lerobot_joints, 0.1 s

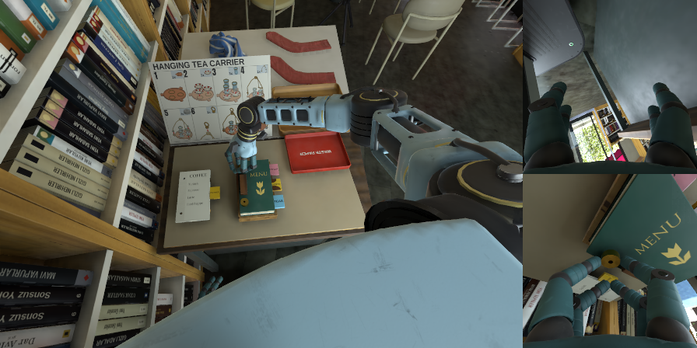R joints 59 34 -87 68 92 -61 -166, 500 -142 881, -9 33 -94, -97 -25 0, 24, tips 19 -19 131, 19 21 132, -19 8 128, -19 -8 128. L joints -21 -1 4 52 -103 49 -86, 184 86 649, 24 -71 -66, 88 -12 46, 112, tips 19 66 131, 19 -66 131, -19 -66 131, -19 66 131. Torso joints 847. Base. Head -27 60. Camera 112 -31 1530, 44 -23 -87, -46 -89 0
{"right_j1.pos": 59.5, "right_j2.pos": 33.6, "right_j3.pos": -87.0, "right_j4.pos": 68.1, "right_j5.pos": 91.7, "right_j6.pos": -61.3, "right_j7.pos": -165.7, "right_grip.pos": 21, "right_thumb_x.pos": 18.6, "right_thumb_y.pos": -18.8, "right_thumb_z.pos": 131.2, "right_index_x.pos": 18.6, "right_index_y.pos": 21.2, "right_index_z.pos": 131.7, "right_middle_x.pos": -18.6, "right_middle_y.pos": 7.6, "right_middle_z.pos": 127.7, "right_ring_x.pos": -18.6, "right_ring_y.pos": -7.5, "right_ring_z.pos": 127.7, "left_j1.pos": -21.2, "left_j2.pos": -1.2, "left_j3.pos": 3.9, "left_j4.pos": 52.2, "left_j5.pos": -103.1, "left_j6.pos": 48.6, "left_j7.pos": -85.9, "left_grip.pos": 100, "left_thumb_x.pos": 18.6, "left_thumb_y.pos": 66.1, "left_thumb_z.pos": 131.0, "left_index_x.pos": 18.6, "left_index_y.pos": -66.1, "left_index_z.pos": 131.0, "left_middle_x.pos": -18.6, "left_middle_y.pos": -66.1, "left_middle_z.pos": 131.0, "left_ring_x.pos": -18.6, "left_ring_y.pos": 66.1, "left_ring_z.pos": 131.0, "t1.pos": 846.7, "forward.pos": 0.0, "left.pos": 0.0, "turn_left.pos": 0.0, "pan.pos": -27.2, "tilt.pos": 60.2}

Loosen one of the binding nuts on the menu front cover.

{"right_j1.pos": 59.5, "right_j2.pos": 39.2, "right_j3.pos": -88.9, "right_j4.pos": 78.7, "right_j5.pos": 83.2, "right_j6.pos": -51.9, "right_j7.pos": -131.1, "right_grip.pos": 29, "right_thumb_x.pos": 18.5, "right_thumb_y.pos": -23.4, "right_thumb_z.pos": 131.3, "right_index_x.pos": 18.6, "right_index_y.pos": 25.7, "right_index_z.pos": 131.2, "right_middle_x.pos": -18.6, "right_middle_y.pos": 17.6, "right_middle_z.pos": 129.1, "right_ring_x.pos": -18.6, "right_ring_y.pos": -17.5, "right_ring_z.pos": 129.2, "left_j1.pos": -21.0, "left_j2.pos": -1.2, "left_j3.pos": 4.0, "left_j4.pos": 51.7, "left_j5.pos": -102.9, "left_j6.pos": 48.6, "left_j7.pos": -86.3, "left_grip.pos": 100, "left_thumb_x.pos": 18.6, "left_thumb_y.pos": 66.1, "left_thumb_z.pos": 131.0, "left_index_x.pos": 18.6, "left_index_y.pos": -66.2, "left_index_z.pos": 131.0, "left_middle_x.pos": -18.6, "left_middle_y.pos": -66.2, "left_middle_z.pos": 131.0, "left_ring_x.pos": -18.6, "left_ring_y.pos": 66.2, "left_ring_z.pos": 131.0, "t1.pos": 847.8, "forward.pos": 0.0, "left.pos": 0.1, "turn_left.pos": 0.0, "pan.pos": -27.2, "tilt.pos": 60.1}
